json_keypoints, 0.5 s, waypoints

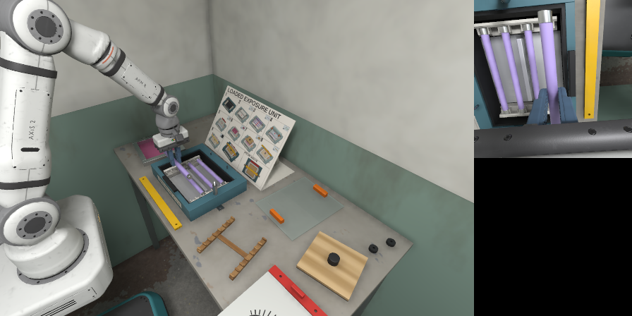R 464 172 148, 0 0 -100, -99 -12 0, 15. Base. Camera 273 -589 735, 40 68 -61, 86 -52 -1
{"arm": {"points": [464.6, 171.5, 268.0, 481.4, 173.8, 147.9, 447.2, 169.8, 148.0]}, "base": [0.0, 0.0, 0.000]}

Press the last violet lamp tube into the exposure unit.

{"arm": {"points": [465.1, 167.1, 209.4, 474.4, 174.1, 89.5, 454.6, 171.8, 89.5]}, "base": [0.1, 0.0, 0.000]}
